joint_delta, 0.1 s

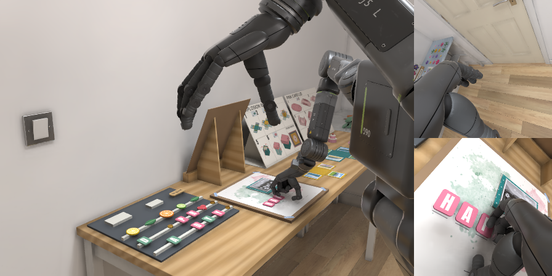R joints 48 102 -124 123 -16 -45 138, 123 -497 13, -6 6 -100, 72 -69 -9, 30, tips 16 15 107, 16 77 106, 6 44 74, -10 40 63, -22 39 58. L joints 95 59 -49 112 79 -107 46, 417 285 495, 0 0 -100, -100 0 0, 96, tips 15 12 123, 21 -106 124, 4 -106 125, -13 -107 122, -28 -104 102. Torso joints 384. Base. Camera 473 798 609, -4 -96 -27, -100 5 0

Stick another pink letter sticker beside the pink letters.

R497520522518527507467501t499500500i500502502m500500500r500500502l500500500 B500500500
